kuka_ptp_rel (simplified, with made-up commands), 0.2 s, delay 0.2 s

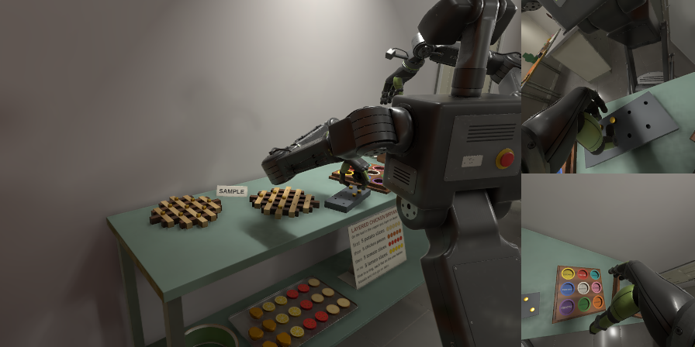R joints 117 36 -84 109 -98 93 -108, 464 -105 328, 1 0 -100, 100 0 1, 96, tips 15 -12 123, 21 106 124, 4 106 125, -13 107 122, -28 104 102. L joints 56 31 -58 102 100 -98 -72, 356 79 51, 0 1 -100, 75 66 1, 14, tips 17 -26 106, 17 -67 108, 6 -44 74, -10 -41 66, -21 -40 59. Torso joints 415. Base. Camera -663 638 484, 92 -21 -32, -22 -98 0

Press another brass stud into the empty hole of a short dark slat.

R: PTP_REL {A1 -0.02, A2 0.04, A3 0.00, A4 -0.01, A5 -0.01, A6 -0.03, A7 -0.05}
L: PTP_REL {A1 -0.03, A2 -0.16, A3 -0.08, A4 -0.14, A5 -0.12, A6 0.06, A7 -0.02}
L: GRIP(14.1)
